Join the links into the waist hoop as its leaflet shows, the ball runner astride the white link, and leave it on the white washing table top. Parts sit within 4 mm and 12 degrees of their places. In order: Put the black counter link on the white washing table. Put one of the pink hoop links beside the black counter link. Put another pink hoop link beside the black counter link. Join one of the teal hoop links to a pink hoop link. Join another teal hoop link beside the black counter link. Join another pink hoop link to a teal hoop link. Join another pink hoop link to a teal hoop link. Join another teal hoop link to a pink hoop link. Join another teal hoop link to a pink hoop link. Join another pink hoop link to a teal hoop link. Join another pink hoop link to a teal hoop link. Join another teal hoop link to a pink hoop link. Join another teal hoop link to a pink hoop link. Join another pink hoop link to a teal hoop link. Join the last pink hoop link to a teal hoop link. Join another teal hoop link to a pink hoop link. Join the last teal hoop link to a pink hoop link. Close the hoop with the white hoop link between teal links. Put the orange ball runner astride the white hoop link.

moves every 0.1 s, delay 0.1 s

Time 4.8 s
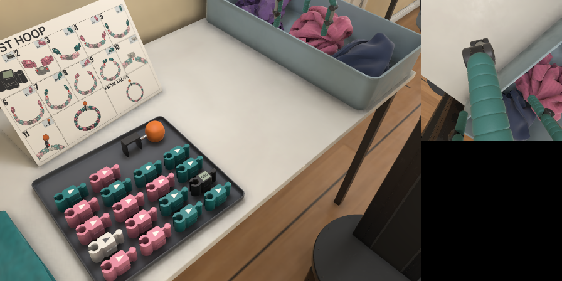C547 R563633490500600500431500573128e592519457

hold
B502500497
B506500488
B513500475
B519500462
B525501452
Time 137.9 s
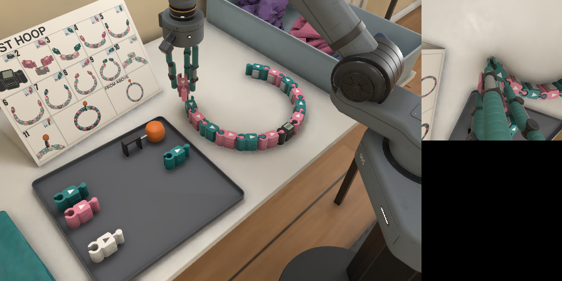C547 R488664465500600499597500524042e529562435

R512511526501516500500
R506512514501509500500
R502511506
R500507501
R500503499500500500500
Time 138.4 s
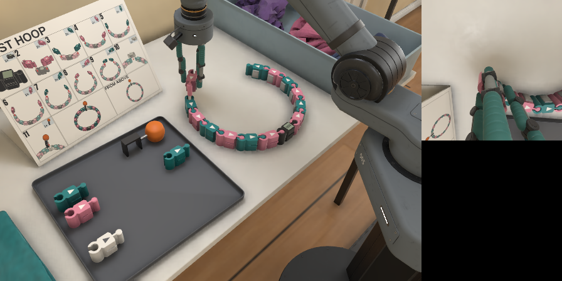C547 R491670473500600500600500508042e530566440

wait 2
R500500500
hold
R499501501
R498502501499499500500
R499505501
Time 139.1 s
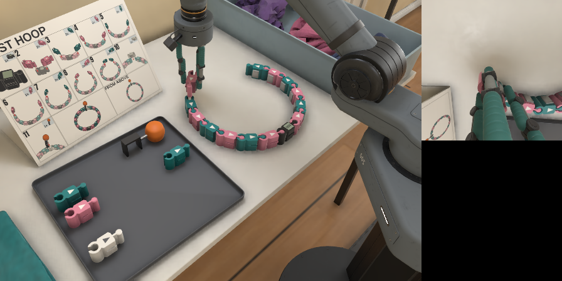C547 R491670473500600500600500508042e529567440

R500508500
R500511500
R500513499
R500514500
R500515500
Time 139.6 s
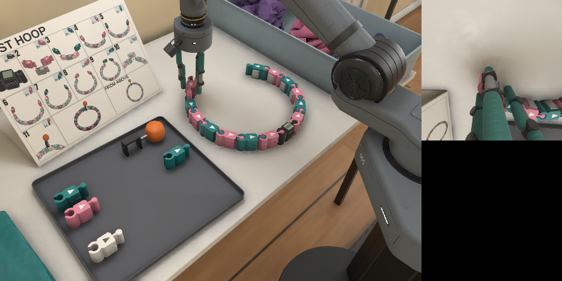C547 R491676473500600499600500508042e528571442

R501514500
R501512500
R501509500
R500506500
R500504500
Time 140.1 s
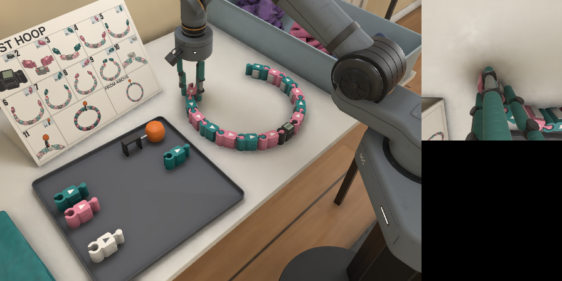C547 R491681473500600500600500508042e527573443

hold
R500504500
hold
R499501500500500500510
R499501500500500500508
hold
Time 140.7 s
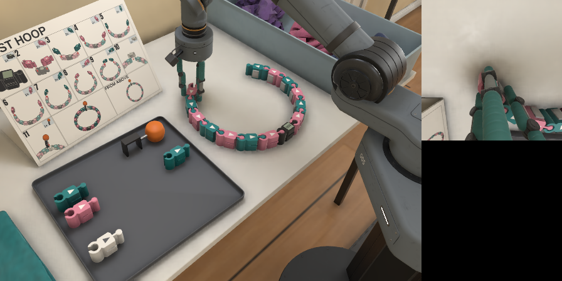C547 R491682474500600500600500508050e527573442

R501499500
hold
R501497500
R501493500
R501487500
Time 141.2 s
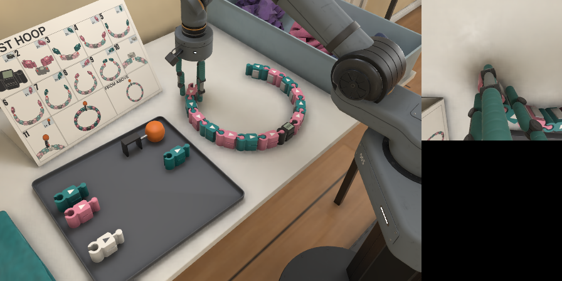C547 R491680473500600500600500508050e528572442

R500482498
R495477492
R490476483499499499497
R483478471
R477482461500500500500
